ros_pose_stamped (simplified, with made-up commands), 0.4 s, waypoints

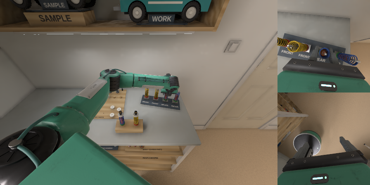R 413 -429 145, 0 0 -100, 0 -100 0, 110. L 775 167 92, 46 20 -87, 39 -92 0, 34. Base. Head 31 41. Camera 127 41 656, 64 38 -66, 51 -86 0
right_pose: {position: {x: 0.4133, y: -0.4288, z: 0.1448}, orientation: {x: -1.000, y: 0.000, z: 0.001, w: 0.001}}
right_gripper: {position: 0.1100}
left_pose: {position: {x: 0.7745, y: 0.1666, z: 0.0920}, orientation: {x: -0.946, y: -0.195, z: -0.253, w: 0.051}}
left_gripper: {position: 0.0344}
base: {forward: 0.0000, left: 0.0000, turn_left: 0.000}
head: {pan: 0.535, tilt: 0.722}

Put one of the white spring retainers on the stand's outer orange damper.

right_pose: {position: {x: 0.4135, y: -0.4289, z: 0.1447}, orientation: {x: -1.000, y: 0.000, z: 0.000, w: 0.000}}
left_pose: {position: {x: 0.7691, y: 0.1643, z: 0.1020}, orientation: {x: -0.946, y: -0.195, z: -0.253, w: 0.051}}
left_gripper: {position: 0.0422}
base: {forward: 0.0000, left: -0.0001, turn_left: 0.000}
head: {pan: 0.532, tilt: 0.723}
